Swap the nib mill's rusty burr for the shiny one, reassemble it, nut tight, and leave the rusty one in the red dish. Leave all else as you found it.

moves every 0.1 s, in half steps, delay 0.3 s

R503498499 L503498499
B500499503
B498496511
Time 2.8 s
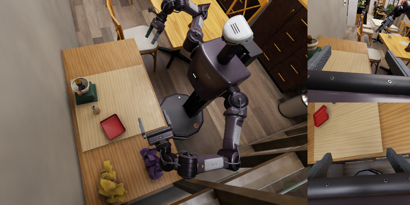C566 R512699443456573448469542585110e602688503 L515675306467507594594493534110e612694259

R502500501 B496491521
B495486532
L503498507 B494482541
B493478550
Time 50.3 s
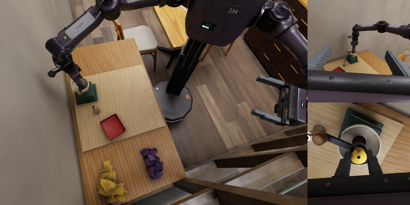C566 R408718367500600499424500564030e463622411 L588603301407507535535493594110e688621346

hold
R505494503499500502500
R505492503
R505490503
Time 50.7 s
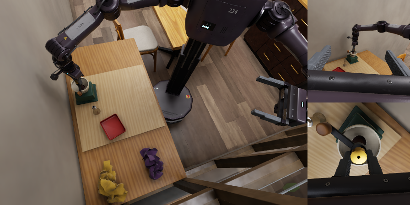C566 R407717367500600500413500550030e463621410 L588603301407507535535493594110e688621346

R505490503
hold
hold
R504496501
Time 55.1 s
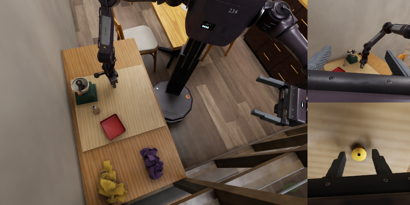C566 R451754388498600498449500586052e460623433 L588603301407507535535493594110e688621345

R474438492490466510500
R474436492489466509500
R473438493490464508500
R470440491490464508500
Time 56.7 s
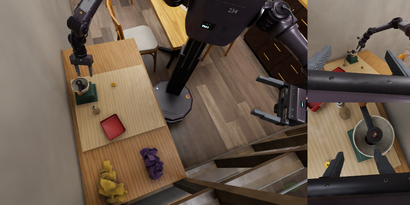C566 R415714377501591458400500496060e462611452 L588603301407507535535493594110e688621345

R488484496496488499500
hold
hold
hold
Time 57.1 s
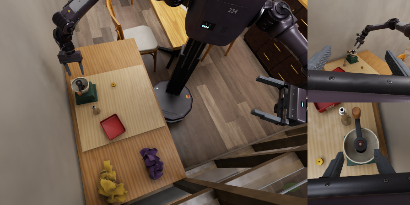C566 R406708374512587452403500475060e460614443 L588603301407507535535493594110e688621345

hold
hold
R504522488500498500500
R507544476500496500500
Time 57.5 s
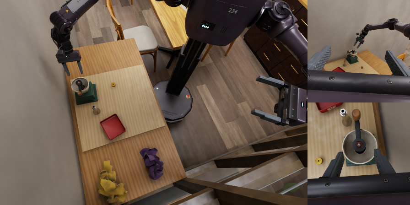C566 R406708374513587452404500473060e460614442 L589603301407507535535493594110e688621346

R509550472
R509544477
R509532484
R508522491
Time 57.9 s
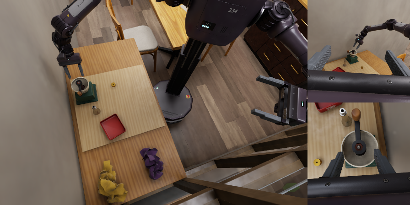C566 R406713371514587452404500472060e460617438 L588603301407507535535493594110e688621345

R505510496
hold
hold
R503496502500500500460
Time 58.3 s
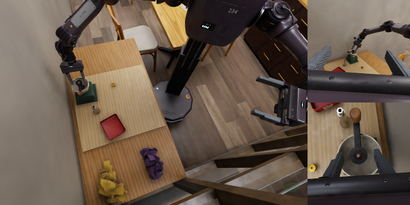C566 R408721367514587452404500472060e460621433 L588603301407507535535493594110e688621346

R503496502500500500460
R503498502500500500460
hold
R503498502500500500460
R503496502500500500460
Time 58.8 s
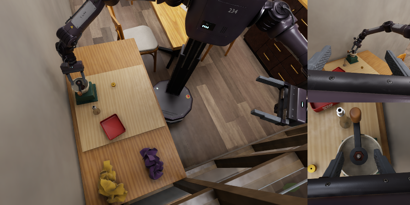C566 R408721366514587452404500472060e460621432 L588603301407507535535493594110e688621345

hold
hold
hold
hold
hold
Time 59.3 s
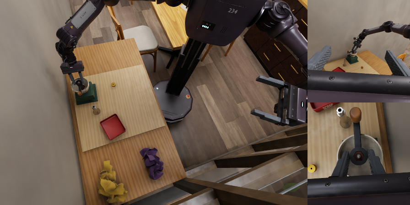C566 R408721366514587452404500472037e460621432 L588603301407507535535493594110e688621346

hold
hold
hold
R502494501
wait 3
R503472502
R509446501
R533444498500508500500
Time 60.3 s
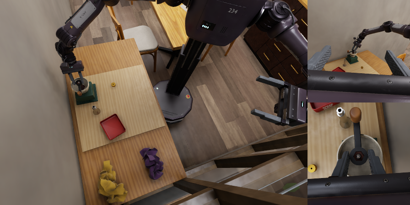C566 R408721366514587452404500472037e460621432 L588603301407507535535493594110e688621346

R561456496500516500500
R584474495497524501500
R596492491497530501500
R596514488498532499500
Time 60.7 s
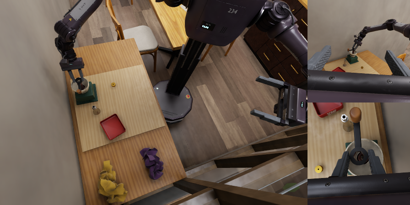C566 R412712366512587452403500476037e460616439 L588603301407507535535493594110e688621346

R584538490499532497500
R568564493498532499500
R555582494500532500500
R548588497500532500500
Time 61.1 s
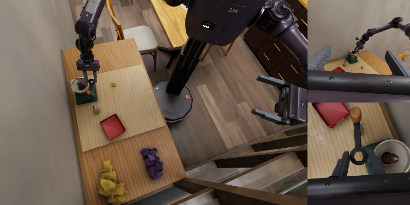C566 R431713364500587450400500499037e462609453 L589603302407507535535493594110e688621345

R546588497500532500500
R547588499500532500500
R544588499499532502500e496548429
R538584502499530502500
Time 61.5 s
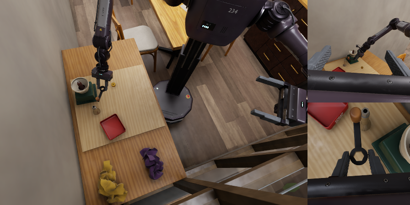C566 R443731363488587452403500524037e461613448 L588603301407507535535493594110e688621345

R527570497499524502500
R518558503500514500500
R508540503
R502520504
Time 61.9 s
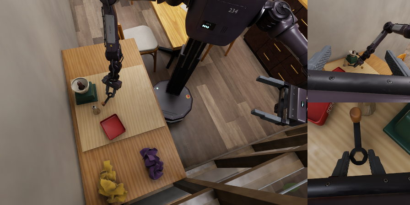C566 R451750362477587455411500546037e460623434 L589603301407507535535493594110e688621345

R501506503500500500523
hold
R502500501
hold
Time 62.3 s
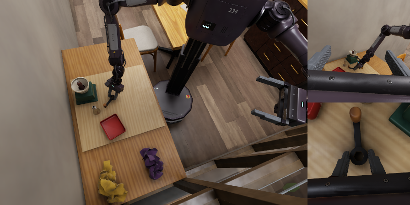C566 R452758362475586456413500549037e462630428 L588603301407507535535493594110e688621346

hold
hold
hold
hold
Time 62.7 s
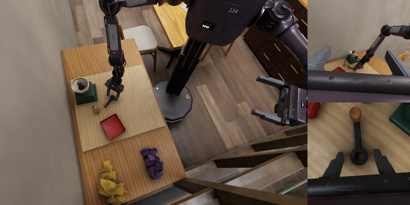C566 R452759362475586456413500550060e462630427 L589603301407507535535493594110e688621345

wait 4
R502500501
hold
hold
hold
R507470515500504500540
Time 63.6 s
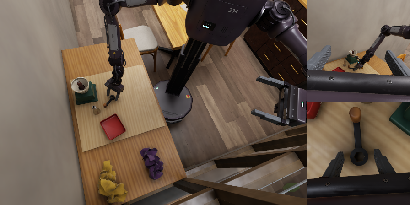C566 R452759362475587456413500550060e462630427 L589603301407507535535493594110e688621346

R511442527500510500540
R496422527500522500540
R478412518500532500540
R462408510500538500530
R453412504500538500500
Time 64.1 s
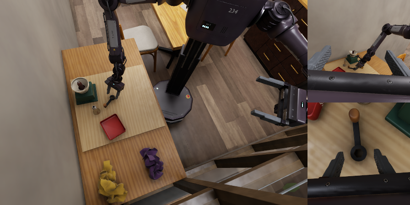C566 R453753365474587458415500553066e461626432 L588603301407507535535493594110e688621345

R451412505500538500500
R449414506500538500500
R442424506500538500500
R433438505500538500500
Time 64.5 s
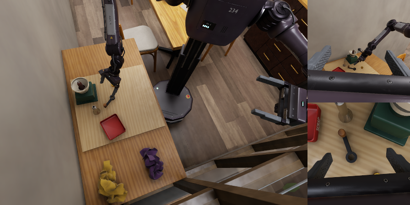C566 R446733367463587466432500573110e460616443 L589603301407507535535493594110e688621345

R418464506502538501500
R411488506502536501500
R422500504500530500500
R440500502499524502500
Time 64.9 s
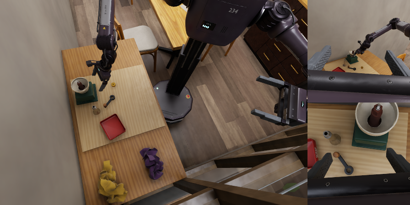C566 R432717368455587477456501590110e461612447 L589603301407507535535493594110e688621345

R469498503499514502500
hold
R504494505
hold
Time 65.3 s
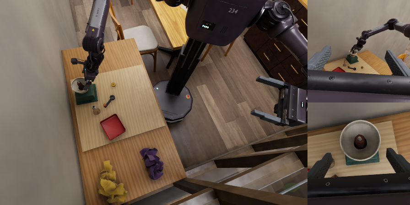C566 R415716368451587489478500598110e460615440 L588603301407507535535493594110e688621345

R499502502
R487524498
R476544496
R473550496e498518457
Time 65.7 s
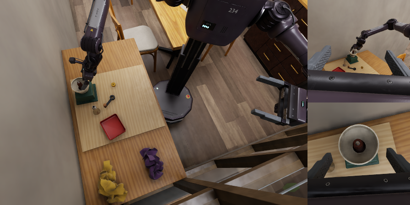C566 R414715369451586489480501598110e460615440 L589603301407507535535493594110e688621346

R475546497
R481532496
R489522502502500501500
R496508502
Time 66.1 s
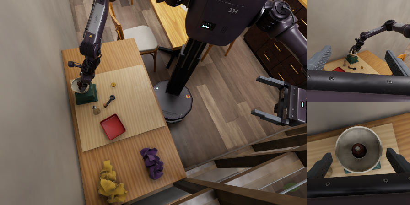C566 R409724368451586490480500598110e460618434 L588603301407507535535493594110e688621345

R502502501
hold
R502498501500500500460
R502496501500500500460
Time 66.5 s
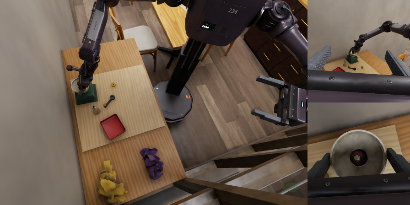C566 R406730367450586490480500598110e460621430 L588603301407507535535493594110e688621346

R503496502500498500460
hold
hold
R502498501500502500490
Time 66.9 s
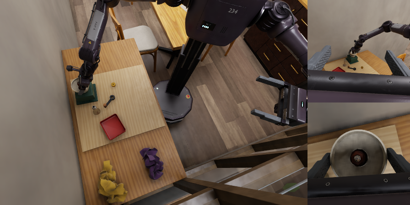C566 R406730367450586490480500598110e460621429 L588603301407507535535493594110e688621345

R502498501500502500490
R502498501500500500490
hold
hold
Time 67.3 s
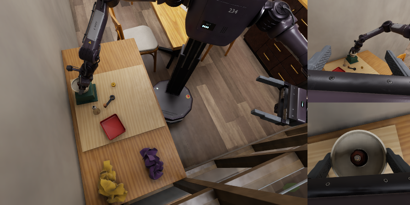C566 R406730367450586490480499598103e460621429 L588603301407507535535493594110e688621346

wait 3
R503470502
R503440502
R502426501
R503424502
R505422503
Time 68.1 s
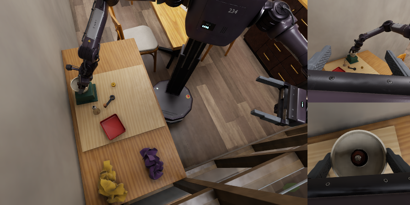C566 R406726367451586490480499598103e460620431 L588603301407507535535493594110e688621346

R511426502
R540444506500494500500
R575464511500486500500
R599482515499484502500
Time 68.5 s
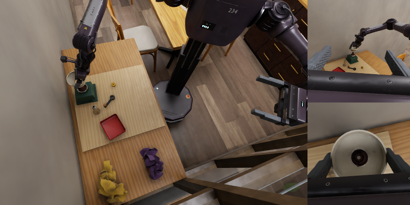C566 R406710367451586490480499598103e460615438 L588603301407507535535493594110e688621346

R610492517500482500500
R614498518500480500500
R611504516500482500500
R602526514500482500500
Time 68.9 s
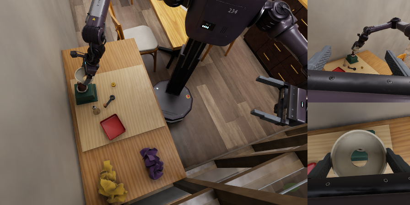C566 R423703370451586485470500595103e461612448 L588603301407507535535493594110e688621345

R592550510501480498500
R581570510501480498500
R574580510498482499500
R570584512498482499500
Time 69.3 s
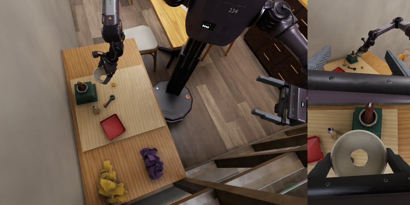C566 R446707373454586478456499590103e462610454 L589603301407507535535493594110e688621345

R569586513500480500500
R570586512500480500500
R568584511500482500500e495546441
R558580508500482500500e499548438
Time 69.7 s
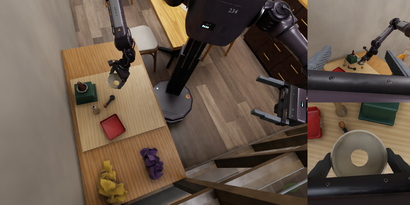C566 R462725375458586472444500583103e461613448 L588603301407507535535493594110e688621345

R545574505497484501500
R530562506498490499500
R512542504
R503522502
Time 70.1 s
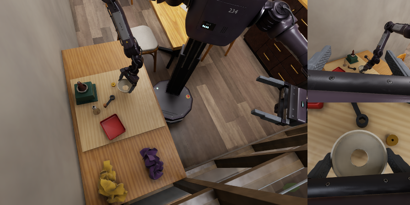C566 R475744377462586467433499574103e460622436 L589603301407507535535493594110e688621345

R501508503500500500510
R501500503
hold
hold
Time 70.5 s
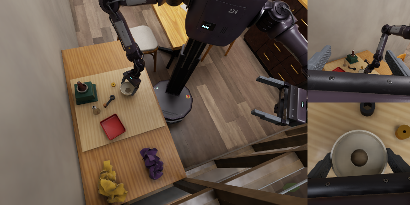C566 R478753377464586465431500572103e461629430 L589603301407507535535493594110e688621345

hold
hold
hold
hold
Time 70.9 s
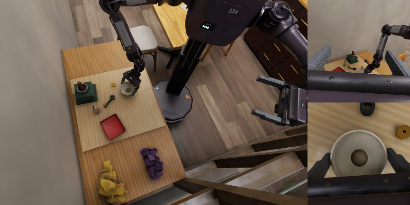C566 R478753377464586465431500572110e461629430 L589603301407507535535493594110e688621345

R512472511
R520444521500504500460
R502432521500514500460
R474432513499524502460
R436444497499530502500
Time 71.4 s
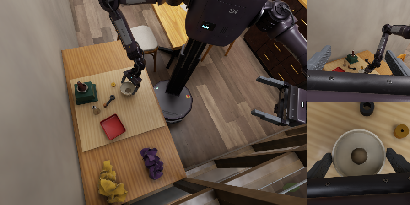C566 R479749379464587465431500572110e461628431 L588603301407507535535493594110e688621345

R409456484500532500500
R397462480501534498460
R397464480500534500463
R399462481502532501500
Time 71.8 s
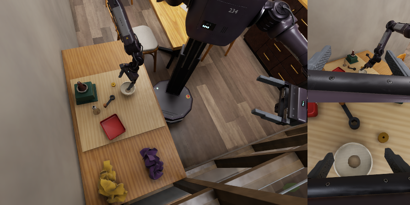C566 R470735379457586472446500584096e460619441 L589603302407507535535493594110e688621345

R400460482502532501500
R403460482500534500500
R403462482500534500500
R402462481502532501500
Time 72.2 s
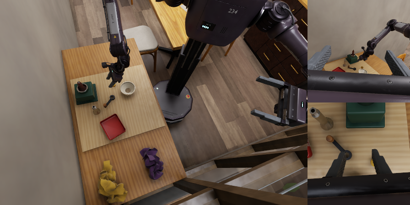C566 R447727374452586484468500595052e460617442 L588603301407507535535493594110e687621345

R404462480502530501500e497504452
R423468485500526500500
R443474487499520502500
R472486495501510503500
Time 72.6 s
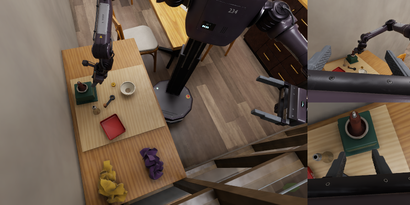C566 R425719369450586497493500600052e460617437 L589603301407507535535493594110e688622345

R493492500499504502500
hold
hold
hold
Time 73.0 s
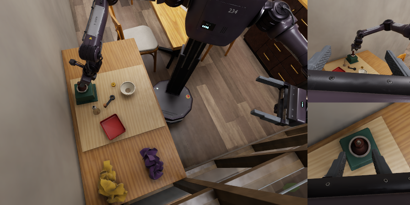C566 R414715366449586503506500600052e459618430 L588603301407507535535493594110e688621346

hold
R487524501
R473548503
R468556504
R471550504
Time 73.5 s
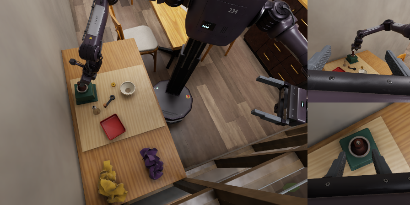C566 R414715367449586503506500600052e459618430 L588603301407507535535493594110e688621346

R479538505
R488524504
R494510501
hold
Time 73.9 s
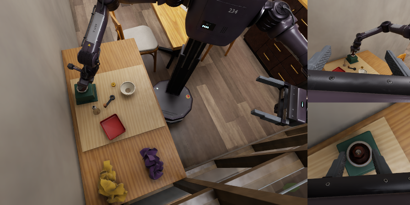C566 R408727367449586503506500600052e460622424 L588603301407507535535493594110e688621346

hold
R503496502500500500460
R503498502500500500460
R502498501500500500460
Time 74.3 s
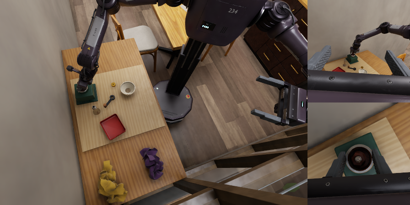C566 R405731367449586503506500600052e461624422 L588603301407507535535493594110e688621346

hold
R503496502500500500461
hold
hold
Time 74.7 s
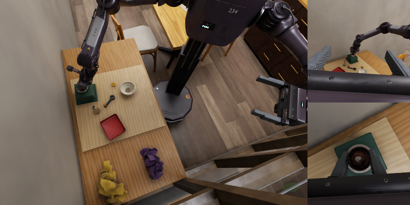C566 R405731367449586503506500600032e461624422 L588603301407507535535493594110e688621346

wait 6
R504494501
hold
R503496502
R503496502
R503490502
R503468502
R503442502
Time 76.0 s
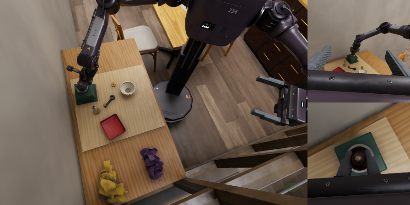C566 R405731367450586503506500600025e461624422 L588603301407507535535493594110e688621346

R505430503
R506424502
R504424501
R506426499502498501500
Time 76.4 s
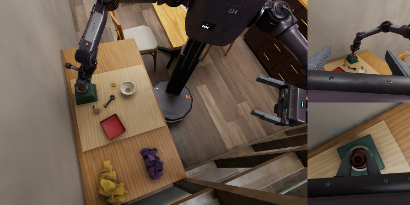C566 R405723367450586503506500600025e460621425 L588603301407507535535493594110e688621346

R513428492502496501500
R525434478500490500500
R546456451500480500500
R564482428500470500500
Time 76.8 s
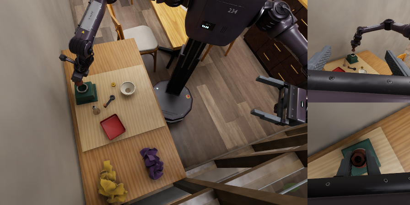C566 R406707367449586503505499600025e459617431 L588603301407507535535493594110e688621346

R572496416500464500500e500500461
R575498416500464500500
R575496416497464501500
R576502419500464500500
